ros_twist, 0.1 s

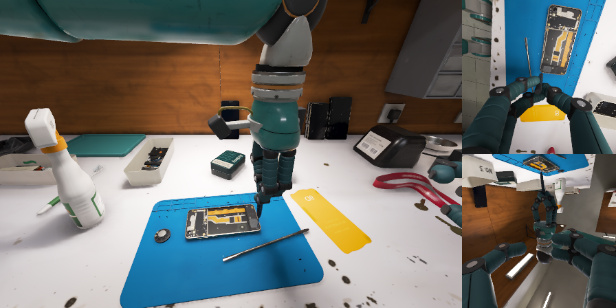R 338 -222 932, 50 87 0, -87 50 -1, 33, tips 0 -26 130, 12 25 131, -12 24 131. L 415 -57 862, 1 0 -100, 98 19 0, 0, tips 0 9 145, 12 -7 147, -12 4 143. Base. Head -1 29. Camera 198 -1 1047, 88 -1 -48, -1 -100 0

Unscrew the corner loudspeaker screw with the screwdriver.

right_twist: {linear: {x: 0.000, y: 0.000, z: 0.000}, angular: {x: 0.00, y: 0.00, z: 0.00}}
right_gripper: {position: 0.034}
right_thumb: {thumb_x: 0.000, thumb_y: 0.000, thumb_z: 0.000}
right_index: {index_x: 0.000, index_y: 0.000, index_z: 0.000}
right_middle: {middle_x: 0.000, middle_y: 0.000, middle_z: 0.000}
left_twist: {linear: {x: 0.003, y: -0.008, z: 0.000}, angular: {x: 0.00, y: 0.00, z: 1.10}}
left_gripper: {position: 0.000}
left_thumb: {thumb_x: 0.000, thumb_y: 0.000, thumb_z: 0.000}
left_index: {index_x: 0.000, index_y: 0.000, index_z: 0.000}
left_middle: {middle_x: 0.000, middle_y: 0.000, middle_z: 0.000}
cmd_vel: {linear: {x: 0.000, y: 0.000}, angular: {z: 0.00}}
head: {pan: 0.00, tilt: 0.00}
